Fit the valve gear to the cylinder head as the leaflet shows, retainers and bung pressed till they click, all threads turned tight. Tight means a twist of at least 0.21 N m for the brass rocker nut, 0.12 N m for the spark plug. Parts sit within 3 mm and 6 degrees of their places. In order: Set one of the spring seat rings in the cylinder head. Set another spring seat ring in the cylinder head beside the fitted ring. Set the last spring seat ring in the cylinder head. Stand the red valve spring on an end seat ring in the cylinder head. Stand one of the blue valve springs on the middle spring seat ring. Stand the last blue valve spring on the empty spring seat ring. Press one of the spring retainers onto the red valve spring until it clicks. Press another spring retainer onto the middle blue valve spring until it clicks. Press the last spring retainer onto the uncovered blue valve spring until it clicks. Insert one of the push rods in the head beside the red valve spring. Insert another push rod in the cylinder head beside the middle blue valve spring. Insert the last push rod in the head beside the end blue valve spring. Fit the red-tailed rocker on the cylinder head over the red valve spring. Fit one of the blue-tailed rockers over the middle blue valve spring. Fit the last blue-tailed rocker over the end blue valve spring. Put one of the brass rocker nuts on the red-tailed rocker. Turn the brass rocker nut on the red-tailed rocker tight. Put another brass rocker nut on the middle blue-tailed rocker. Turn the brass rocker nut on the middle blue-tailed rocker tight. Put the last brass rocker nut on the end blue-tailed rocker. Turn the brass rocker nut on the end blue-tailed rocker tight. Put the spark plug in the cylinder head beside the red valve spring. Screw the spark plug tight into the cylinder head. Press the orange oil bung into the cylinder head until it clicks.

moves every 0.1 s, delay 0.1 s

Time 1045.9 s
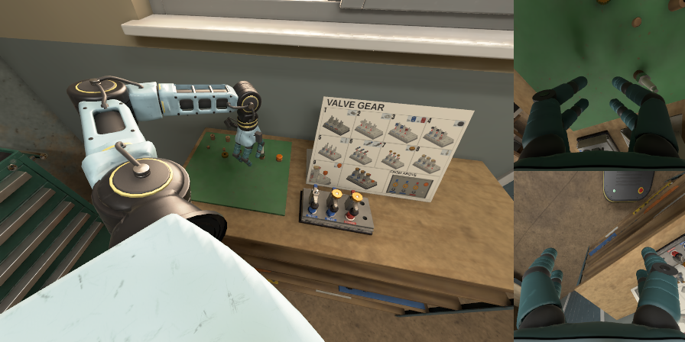C550 R605563230500600500438500578112t519434631i519566631m481566631r481434631e579501159 L490619371501600499549501587033t519525631i519476631m481476631r481524631e424549333 E551550

L440515542501465501500e489499491
L451512534501472501500e494499495
L468507522501482501500e497500498
Le499501499
L494500503501496500500
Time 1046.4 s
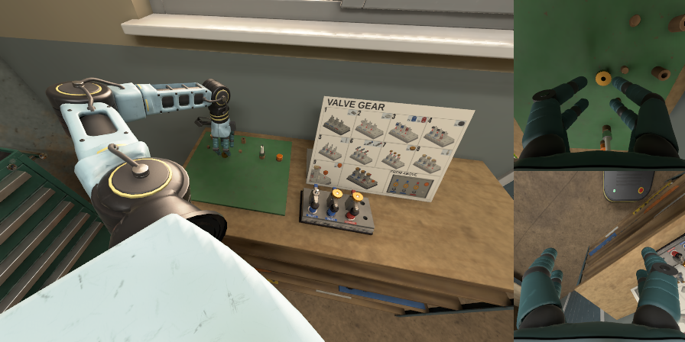C550 R605563230500600500438500578112t519434631i519566631m481566631r481434631e579500159 L470624385500600499511501599033t519525631i519476631m481476631r481524631e421549330 E551550

hold
L500499499
hold
Lt500495500i500505500m500504500r500496500
L502502499
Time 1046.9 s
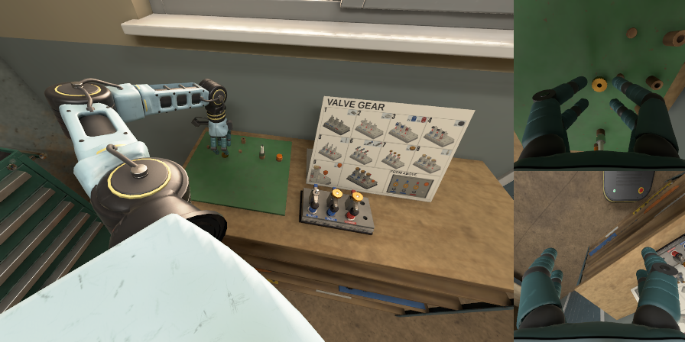C550 R605563230500600500438500578112t519434631i519566631m481566631r481434631e579500159 L469624386501600500508500600033t519525631i519476631m481476631r481524631e420549330 E551550

L503505499501500501500t500495500r500496500
L503507498t500496500i500504500m500504500r500496500
L502509498t500496499i500507498m500506499r500494499
L500514498t500485494i500523490m500523491r500477491
L500519499t500494499i500508498m500508498r500492498
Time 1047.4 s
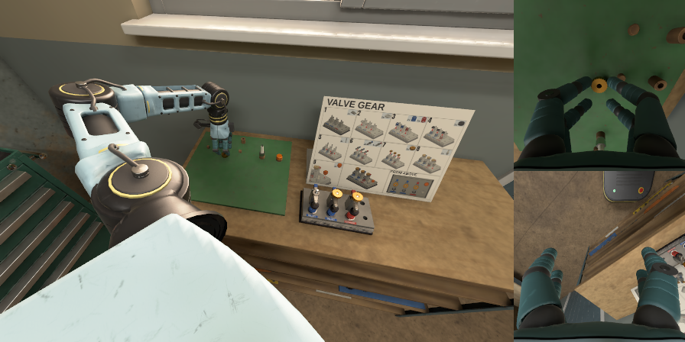C550 R605563230500600500438500578112t519434631i519566631m481566631r481434631e579500159 L470627386500600500508500600012t519515630i519487629m481486629r481514629e421549331 E551550

L500519499t500502502i500496502m500497502r500503502
L500514499t500508503i500488505
Lt500506502r500509503
Lm500496501
hold
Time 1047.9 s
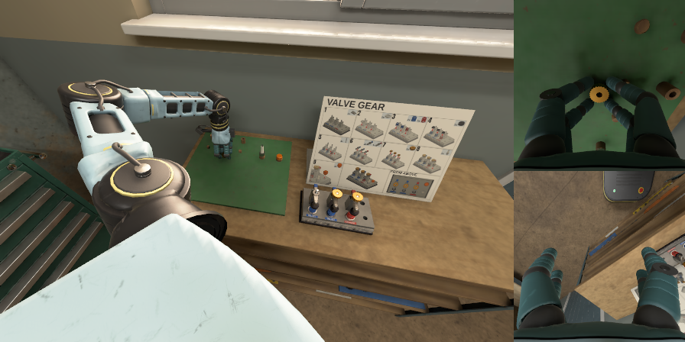C550 R605563230500600500438500578112t519434631i519566631m481566631r481434631e579500159 L470633386500600500508500600018t519517631i519483631m481483631r481517631e423550332 E551550

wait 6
Lt500495500i500505500m500505500r500495500
hold
Lt500495500i500505500m500505500r500495500
Lt500495500i500505500m500505500r500495500
Lt500495500i500505500m500505500r500495500
